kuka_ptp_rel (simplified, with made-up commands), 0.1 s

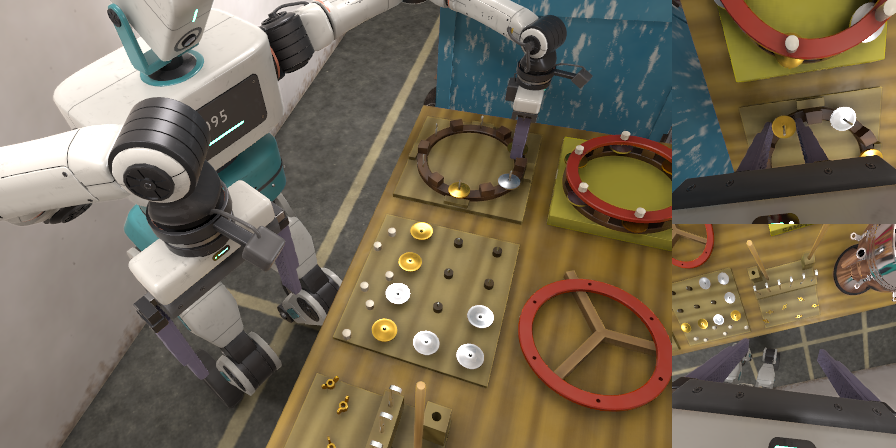R joints 140 29 -118 76 -49 101 -140, 470 -200 318, 0 0 -100, 0 -100 0, 128. L joints 114 79 -120 86 -85 84 -153, 421 532 31, 0 0 -100, 37 -93 0, 43. Torso joints 245. Base. Camera 782 -298 820, -50 41 -76, 72 69 -11

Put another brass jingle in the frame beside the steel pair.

L: PTP_REL {A1 -0.06, A2 -0.06, A3 -0.02, A4 -0.04, A5 0.02, A6 -0.02, A7 0.00}
L: GRIP(57.5)
